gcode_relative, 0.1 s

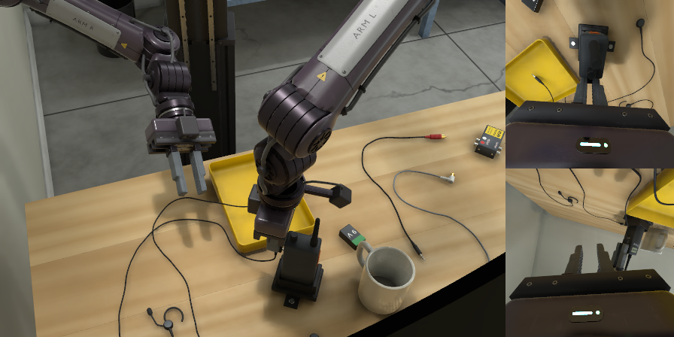R 378 -9 932, 90 19 -38, -33 88 -33, 24. L 475 126 906, -2 -2 -100, 94 -34 -1, 8. Base. Camera 992 49 1668, -66 5 -75, 5 100 2

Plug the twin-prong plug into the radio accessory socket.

T2 G91 G1 X0.0 Y0.8 Z0.0 A0.0 B0.0 C0.0 S0.1
